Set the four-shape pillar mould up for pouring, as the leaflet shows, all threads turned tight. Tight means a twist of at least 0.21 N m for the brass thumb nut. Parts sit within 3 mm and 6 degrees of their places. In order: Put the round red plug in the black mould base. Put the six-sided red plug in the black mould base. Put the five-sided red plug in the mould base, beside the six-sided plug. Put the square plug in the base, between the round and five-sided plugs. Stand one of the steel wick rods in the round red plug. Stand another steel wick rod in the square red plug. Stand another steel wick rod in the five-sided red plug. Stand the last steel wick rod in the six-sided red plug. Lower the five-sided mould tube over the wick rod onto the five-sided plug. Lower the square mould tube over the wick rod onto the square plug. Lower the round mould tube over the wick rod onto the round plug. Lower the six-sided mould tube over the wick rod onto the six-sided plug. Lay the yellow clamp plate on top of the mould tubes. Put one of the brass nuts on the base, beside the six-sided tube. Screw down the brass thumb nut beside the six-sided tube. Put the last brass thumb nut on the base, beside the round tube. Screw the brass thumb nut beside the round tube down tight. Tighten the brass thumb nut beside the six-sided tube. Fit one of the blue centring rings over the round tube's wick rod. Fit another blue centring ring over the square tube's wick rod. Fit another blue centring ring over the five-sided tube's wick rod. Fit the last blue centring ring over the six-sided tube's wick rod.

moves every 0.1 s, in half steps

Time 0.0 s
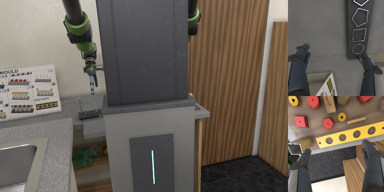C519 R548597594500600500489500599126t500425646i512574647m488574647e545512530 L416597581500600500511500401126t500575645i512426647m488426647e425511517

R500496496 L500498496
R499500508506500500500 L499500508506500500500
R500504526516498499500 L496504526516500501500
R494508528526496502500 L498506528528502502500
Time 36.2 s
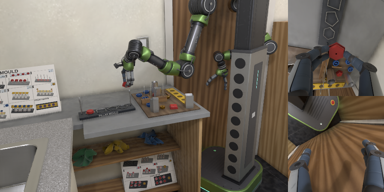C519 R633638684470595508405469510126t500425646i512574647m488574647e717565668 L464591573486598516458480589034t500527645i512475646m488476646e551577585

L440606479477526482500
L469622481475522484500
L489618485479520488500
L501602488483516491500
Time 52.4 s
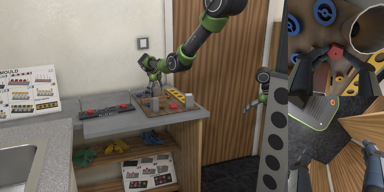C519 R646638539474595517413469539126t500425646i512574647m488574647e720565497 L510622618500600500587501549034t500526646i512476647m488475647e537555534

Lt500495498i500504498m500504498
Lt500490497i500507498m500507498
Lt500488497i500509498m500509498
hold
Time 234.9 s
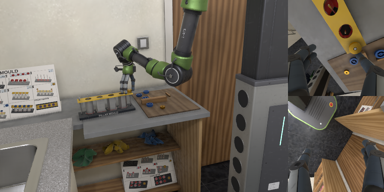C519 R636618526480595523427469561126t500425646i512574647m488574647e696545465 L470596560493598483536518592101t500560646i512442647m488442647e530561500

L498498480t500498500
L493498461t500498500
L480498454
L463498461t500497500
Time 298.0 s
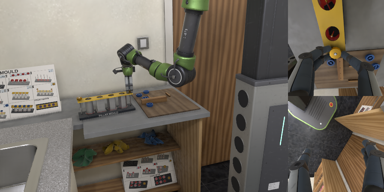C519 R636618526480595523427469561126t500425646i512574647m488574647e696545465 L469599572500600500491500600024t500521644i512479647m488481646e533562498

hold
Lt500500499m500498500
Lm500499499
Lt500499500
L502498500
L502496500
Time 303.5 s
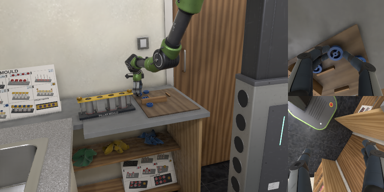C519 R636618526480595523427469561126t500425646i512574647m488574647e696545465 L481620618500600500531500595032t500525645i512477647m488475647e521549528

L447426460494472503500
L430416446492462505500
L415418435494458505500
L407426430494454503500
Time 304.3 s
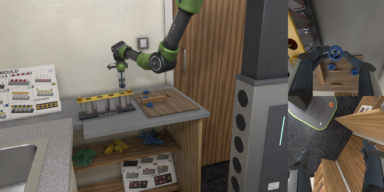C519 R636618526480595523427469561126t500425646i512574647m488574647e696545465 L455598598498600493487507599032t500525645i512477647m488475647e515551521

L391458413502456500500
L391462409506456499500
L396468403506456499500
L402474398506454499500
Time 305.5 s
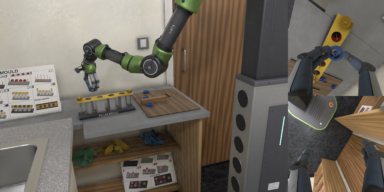C519 R636618526480595523427469561126t500425646i512574647m488574647e696545465 L418589558500600500432500574032t500525645i512477647m488475647e506552507

hold
hold
L491500489
L480500480
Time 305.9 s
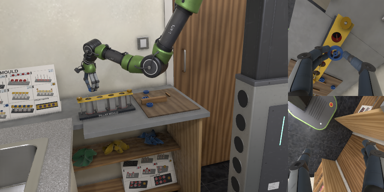C519 R636618526480595523427469561126t500425646i512574647m488574647e696545465 L418589558500600500432500574032t500525645i512477647m488475647e505552507

L470502473
L470504473500498500500
L476514478
L485524485
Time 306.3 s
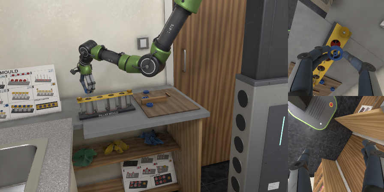C519 R636618526480595523427469561126t500425646i512574647m488574647e696545465 L413590554500600500432500573032t500525645i512477647m488475647e502550506

L495534492500500502500
L502536494
L504526496
L504514496
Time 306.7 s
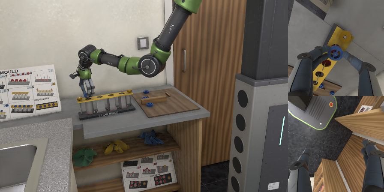C519 R636618526480595523427469561126t500425646i512574647m488574647e696545465 L412596553500600499432500573032t500525645i512477647m488475647e503551505

hold
hold
hold
hold
L502500498
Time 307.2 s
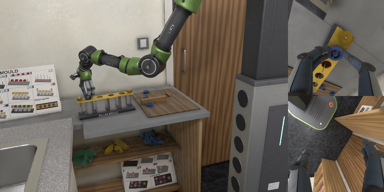C519 R636618526480595523427469561126t500425646i512574647m488574647e696545465 L412597553500600500432500573032t500525645i512477647m488475647e503551505

L502504498
L502508498500500498500
L502508498
L502508500
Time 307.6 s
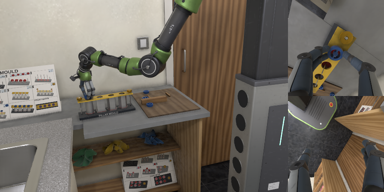C519 R636618526480595523427469561126t500425646i512574647m488574647e696545465 L413598553500600499432501573032t500525645i512477647m488475647e503551505

L502508500
hold
hold
hold
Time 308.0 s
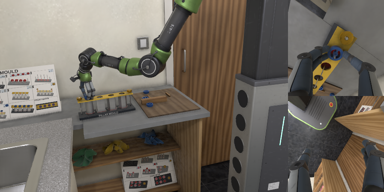C519 R636618526480595523427469561126t500425646i512574647m488574647e696545465 L413599553501600500432501573032t500525645i512477647m488475647e503551505

L502498498
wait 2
Lt500494499i500505499m500506499
Lt500499500i500501500m500501500
Lt500501500i500498500m500498500
Lt500503500i500497500m500497500
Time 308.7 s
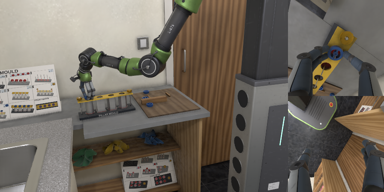C519 R636618526480595523427469561126t500425646i512574647m488574647e696545465 L413599553501600500432501573035t500527646i512475647m488473647e503551505

Lt500504500i500496500m500496500
Lt500507500i500492500m500494500
Lt500507500i500491500m500496500
Li500492500
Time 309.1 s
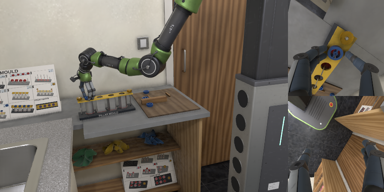C519 R636618526480595523427469561126t500425646i512574647m488574647e696545465 L413599553501600500432501573048t500533646i512468647m488469647e503551505

Lt500501500i500497500
Li500501500m500499500
L502486498
L502466498
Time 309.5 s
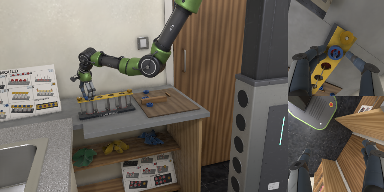C519 R636618526480595523427469561126t500425646i512574647m488574647e696545465 L413599553501600499432501573049t500534646i512467647m488468647e503551505

L506452502500506500500
L511450507500518500500
L519456516500530500500
L524458520500540498500
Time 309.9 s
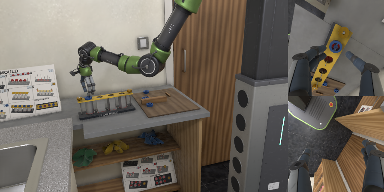C519 R636618526480595523427469561126t500425646i512574647m488574647e696545465 L414591554500600499439501580049t500534646i512467647m488468647e502550506

L528460524500544498500
L532460525500548496500
L534466527500548496500
L538468527500548496500
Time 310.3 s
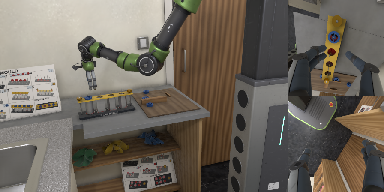C519 R636618526480595523427469561126t500425646i512574647m488574647e696545465 L418586558502600499459502591049t500534646i512467647m488468647e501549507

L540474529502548496500
L542480530502548498500
L546490530502548498500
L550496532502548498500
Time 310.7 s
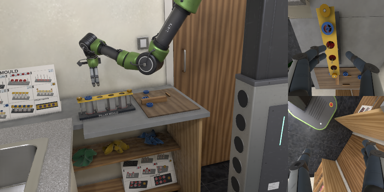C519 R636618526480595523427469561126t500425646i512574647m488574647e696545465 L426583564502600499489501599049t500534646i512467647m488468647e501548509

L551502534502548498500
L553504535502548498500
L555508535504548498500
L555508535504548498500
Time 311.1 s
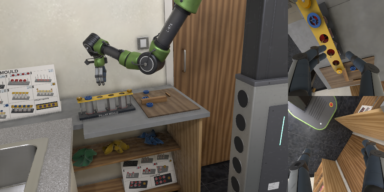C519 R636618526480595523427469561126t500425646i512574647m488574647e696545465 L434584570503600500516500599049t500534646i512467647m488468647e502549511

L557510535502548498500
L559510537502548500500
L563514539500548500500
L567518542500548500500
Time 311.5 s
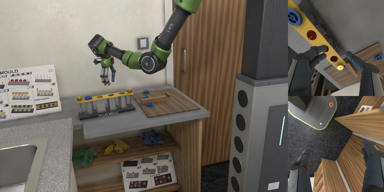C519 R636618526480595523427469561126t500425646i512574647m488574647e696545465 L444586576503600499542499591049t500534646i512467647m488468647e504549513

L569522542500548500500
L571524540500548500500
L573528540500548500500
L577532538500548500500
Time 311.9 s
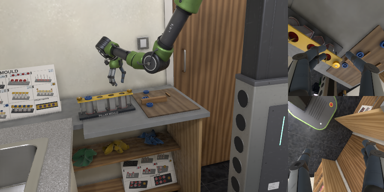C519 R636618526480595523427469561126t500425646i512574647m488574647e696545465 L455591583502600498565500576049t500534646i512467647m488468647e508550517

L581538539500548500500
L587546535502548500500
L593554536502548500500
L598564532502548500500
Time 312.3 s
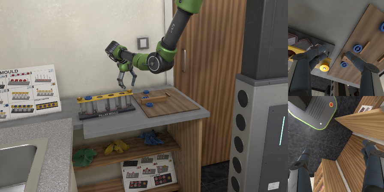C519 R636618526480595523427469561126t500425646i512574647m488574647e696545465 L469599590501600498583500555049t500534646i512467647m488468647e513551519

L600566530502548502500
L600568528504546502500
L592562526504542502500
L576550522504536500500
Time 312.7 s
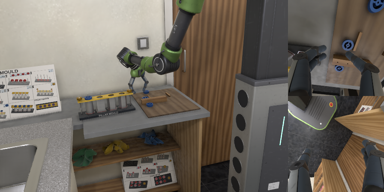C519 R636618526480595523427469561126t500425646i512574647m488574647e696545465 L484610595500600499595500532049t500534646i512467647m488468647e519553520

L555536515502526500500
hold
L512508501
hold
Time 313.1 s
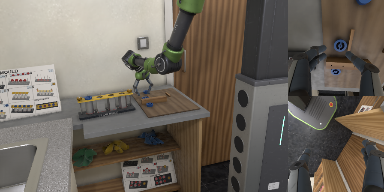C519 R636618526480595523427469561126t500425646i512574647m488574647e696545465 L489613596500600500597500524049t500534646i512467647m488468647e522553521

hold
hold
L498512500
L496528500
L496536500
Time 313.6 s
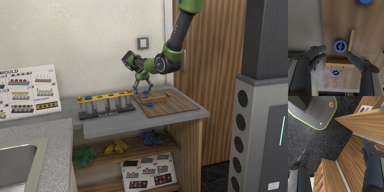C519 R636618526480595523427469561126t500425646i512574647m488574647e696545465 L489614596500600500597500524049t500534646i512467647m488468647e522553522

L498534498
L500522498
hold
hold
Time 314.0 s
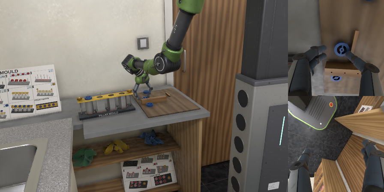C519 R636618526480595523427469561126t500425646i512574647m488574647e696545465 L489620596500600500597500524049t500534646i512467647m488468647e521553522

hold
hold
hold
L498500498
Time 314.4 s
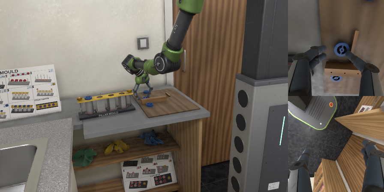C519 R636618526480595523427469561126t500425646i512574647m488574647e696545465 L489620596500600500597500524049t500534646i512467647m488468647e521553522

L490500499
L482500501
L474500502
L470500504
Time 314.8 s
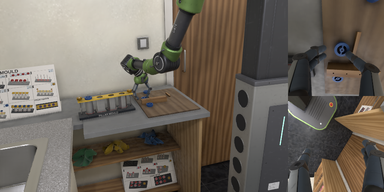C519 R636618526480595523427469561126t500425646i512574647m488574647e696545465 L487620597500600500597500524049t500534646i512467647m488468647e520552523

L468500503
L470500504
L478500502
Lt500499500
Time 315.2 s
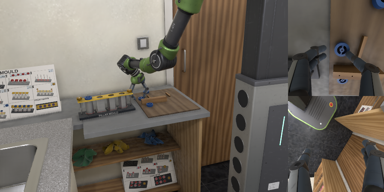C519 R636618526480595523427469561126t500425646i512574647m488574647e696545465 L482620598500600500597500524049t500534646i512467647m488468647e516549526

hold
hold
hold
L500488498t500502500i500498500m500497500
L502476498
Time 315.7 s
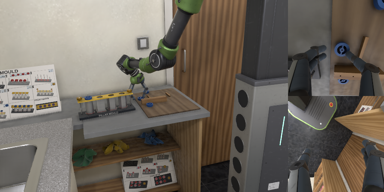C519 R636618526480595523427469561126t500425646i512574647m488574647e696545465 L481620598500600500597500524050t500534645i512467647m488467647e516549526

L513470507500504500500t500503500
L525472516500508500500t500501500
L525482516
L517490511500506500500
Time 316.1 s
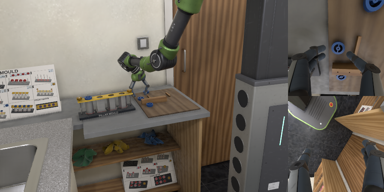C519 R636618526480595523427469561126t500425646i512574647m488574647e696545465 L483616599500600500598500522053t500536645i512466647m488465647e517549526

hold
hold
L500498498
hold
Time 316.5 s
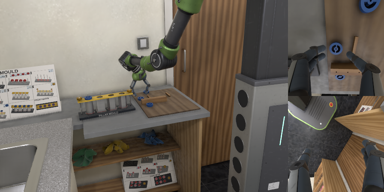C519 R636618526480595523427469561126t500425646i512574647m488574647e696545465 L485615600500600500598500520053t500536645i512466647m488465647e517549527

L500506498t500498500i500502500m500502500
L500522498t500494499i500505499m500505499
L500534498t500498500i500502500m500502500
L500538498t500494499i500505499m500505499
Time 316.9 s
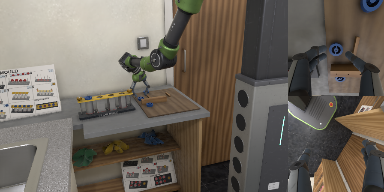C519 R636618526480595523427469561126t500425646i512574647m488574647e696545465 L485617600500600500598500520048t500533645i512469647m488468646e517549527

L502530498t500500501i500499500m500501500
Li500499500
L502506498m500499500
Lt500501500
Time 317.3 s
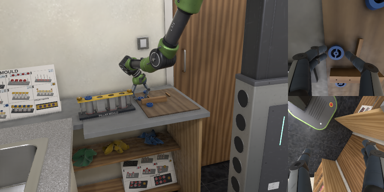C519 R636618526480595523427469561126t500425646i512574647m488574647e696545465 L485622600500600500598500520046t500532646i512469646m488470646e516548528

hold
hold
Lt500495500i500505500m500504501
hold
Lt500495500i500505500m500504500
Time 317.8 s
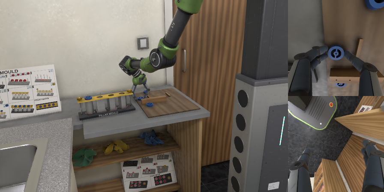C519 R636618526480595523427469561126t500425646i512574647m488574647e696545465 L485622600500600500598500520039t500528646i512472646m488472647e516548528

Lt500494500i500505500m500506500
Lt500494500i500505500m500506500
Lt500499500i500501500
Lt500497499i500502499m500502499
Lt500492497i500506498m500505498
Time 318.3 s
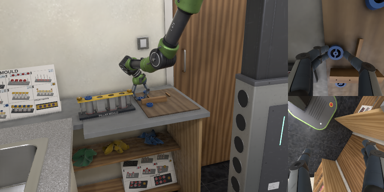C519 R636618526480595523427469561126t500425646i512574647m488574647e696545465 L485622600500600500598500520035t500526646i512474647m488475647e516548528

Lt500487495i500509497m500508497
Lt500487496i500509498m500509497
hold
Lt500489497i500510498m500510497
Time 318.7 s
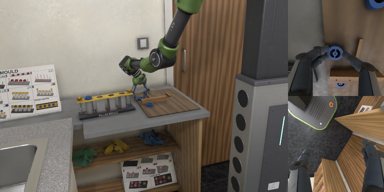C519 R636618526480595523427469561126t500425646i512574647m488574647e696545465 L485622600500600500598500520032t500524645i512475646m488475646e516548528

L500492498
L500482498
L496470496500494500500
L489458489502484500500
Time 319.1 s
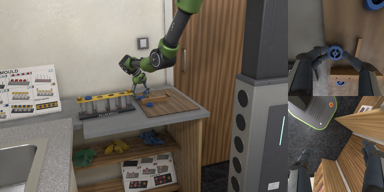C519 R636618526480595523427469561126t500425646i512574647m488574647e696545465 L484620600500600500598500520032t500524645i512475646m488475646e517549527

L479448482502472498500
L472442476504462498500
L468438473504456498500
L464438469504454498500
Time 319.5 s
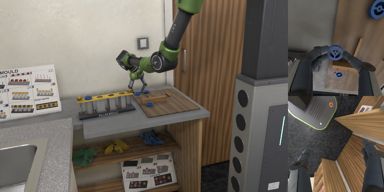C519 R636618526480595523427469561126t500425646i512574647m488574647e696545465 L480611597501600502592499538032t500524645i512475646m488475646e518552522

L460438469504454498500
L453440464502454496500
L445444461502454496500
L434446454502454498500
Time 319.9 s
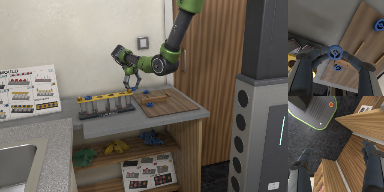C519 R636618526480595523427469561126t500425646i512574647m488574647e696545465 L473602592502600504579496561032t500524645i512475646m488475646e517554517

L424450452502452498500
L416452447502452498500
L416456447502452498500
L418458445502454498500
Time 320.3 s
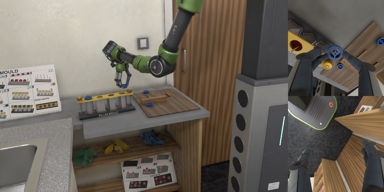C519 R636618526480595523427469561126t500425646i512574647m488574647e696545465 L460594584502600505560495580032t500524645i512475646m488475646e514554513

L419464441500454500500
L415468433498454498500
L420476429496454498500
L431484434496454498500
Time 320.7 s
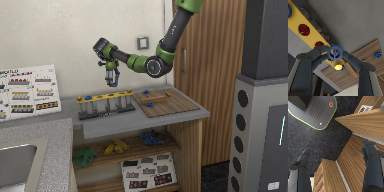C519 R636618526480595523427469561126t500425646i512574647m488574647e696545465 L446589574502600506537494593032t500524645i512475646m488475646e510553509

L448492446496454500500
L467496459496454502500
L478500470496454502500
L486500477496454502500
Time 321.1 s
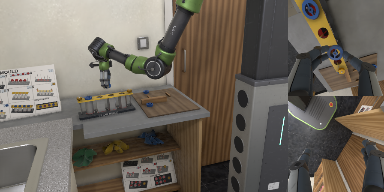C519 R636618526480595523427469561126t500425646i512574647m488574647e696545465 L439588566501600504512496599032t500524645i512475646m488475646e510554506

L486502479496454500500
L488502481496454500500
L488502481496454500500
L489502483498456502500
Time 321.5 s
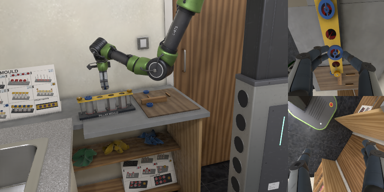C519 R636618526480595523427469561126t500425646i512574647m488574647e696545465 L437589564501600502489498599032t500524645i512475646m488475646e512555505

L491502485498460502500
L493502487498466502500
L497502490498476500500
hold
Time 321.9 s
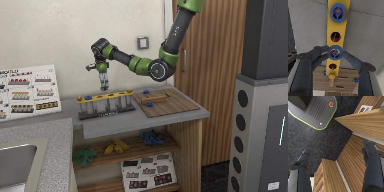C519 R636618526480595523427469561126t500425646i512574647m488574647e696545465 L435589561500600500466500594032t500524645i512475646m488475646e514556504

L500498496
hold
hold
hold
L491500491
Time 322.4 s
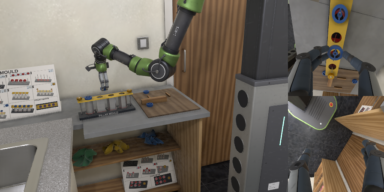C519 R636618526480595523427469561126t500425646i512574647m488574647e696545465 L435589561500600500464500593032t500524645i512475646m488475646e514556504

L481500484500502502500
L472504480500504502500
L472508480
L479520486
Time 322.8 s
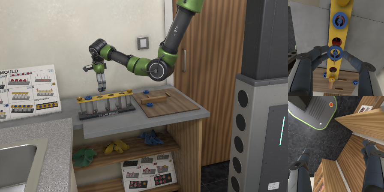C519 R636618526480595523427469561126t500425646i512574647m488574647e696545465 L431590559500600500465500594032t500524645i512475646m488475646e512555504

L487528493
L490532501
L492530503
L494520503
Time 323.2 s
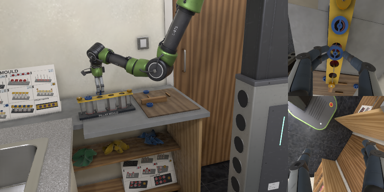C519 R636618526480595523427469561126t500425646i512574647m488574647e696545465 L428595558500600500466500594032t500524645i512475646m488475646e511555504

hold
hold
hold
Lt500490498i500511497
